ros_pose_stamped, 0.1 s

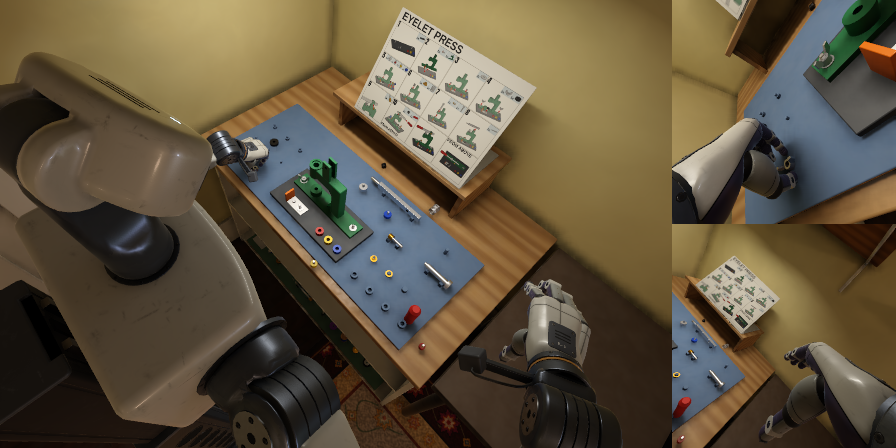R 419 -362 400, 32 12 -94, 88 32 35, 96, tips 15 -12 123, 21 106 124, 4 106 125, -13 107 122, -28 104 102. L 429 438 27, -1 26 -97, -100 -4 0, 15, tips 15 -25 125, 15 -68 125, 6 -44 75, -10 -40 66, -21 -39 60. Base. Camera 71 -275 961, 38 36 -86, 74 -67 5
right_pose: {position: {x: 0.4186, y: -0.3618, z: 0.4000}, orientation: {x: 0.564, y: 0.807, z: 0.145, w: 0.099}}
right_gripper: {position: 0.0960}
right_thumb: {thumb_x: 0.0150, thumb_y: -0.0121, thumb_z: 0.1230}
right_index: {index_x: 0.0211, index_y: 0.1057, index_z: 0.1242}
right_middle: {middle_x: 0.0040, middle_y: 0.1064, middle_z: 0.1253}
right_ring: {ring_x: -0.0125, ring_y: 0.1068, ring_z: 0.1216}
right_little: {little_x: -0.0281, little_y: 0.1044, little_z: 0.1022}
left_pose: {position: {x: 0.4293, y: 0.4377, z: 0.0271}, orientation: {x: -0.717, y: 0.685, z: 0.095, w: 0.090}}
left_gripper: {position: 0.0152}
left_thumb: {thumb_x: 0.0149, thumb_y: -0.0254, thumb_z: 0.1246}
left_index: {index_x: 0.0149, index_y: -0.0676, index_z: 0.1254}
left_middle: {middle_x: 0.0065, middle_y: -0.0437, middle_z: 0.0746}
left_ring: {ring_x: -0.0102, ring_y: -0.0399, ring_z: 0.0658}
left_little: {little_x: -0.0214, little_y: -0.0390, little_z: 0.0596}
base: {forward: 0.0000, left: 0.0000, turn_left: 0.000}

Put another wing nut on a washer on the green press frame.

right_pose: {position: {x: 0.4193, y: -0.3611, z: 0.3998}, orientation: {x: 0.564, y: 0.807, z: 0.145, w: 0.099}}
right_thumb: {thumb_x: 0.0149, thumb_y: -0.0120, thumb_z: 0.1231}
right_index: {index_x: 0.0211, index_y: 0.1056, index_z: 0.1243}
right_middle: {middle_x: 0.0039, middle_y: 0.1063, middle_z: 0.1253}
right_ring: {ring_x: -0.0126, ring_y: 0.1067, ring_z: 0.1216}
right_little: {little_x: -0.0281, little_y: 0.1043, little_z: 0.1022}
left_pose: {position: {x: 0.4291, y: 0.4385, z: 0.0245}, orientation: {x: -0.717, y: 0.685, z: 0.095, w: 0.089}}
left_gripper: {position: 0.0154}
left_thumb: {thumb_x: 0.0151, thumb_y: -0.0255, thumb_z: 0.1247}
left_index: {index_x: 0.0147, index_y: -0.0681, index_z: 0.1255}
left_middle: {middle_x: 0.0064, middle_y: -0.0437, middle_z: 0.0748}
left_ring: {ring_x: -0.0102, ring_y: -0.0399, ring_z: 0.0659}
left_little: {little_x: -0.0212, little_y: -0.0391, little_z: 0.0597}
base: {forward: 0.0000, left: 0.0002, turn_left: 0.000}
